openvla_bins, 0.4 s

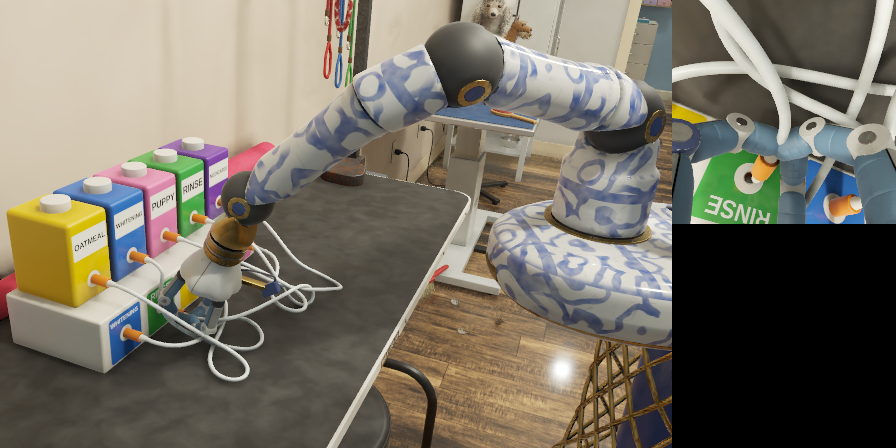R -227 154 994, -43 75 50, -41 33 -85, 0, tips 0 -10 130, 1 0 130, -2 9 131. Base. Camera 582, 7 -91 -40

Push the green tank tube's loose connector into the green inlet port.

131 125 127 123 139 121 34 128 125 132 131 129 133 125 129 132 128 128 128
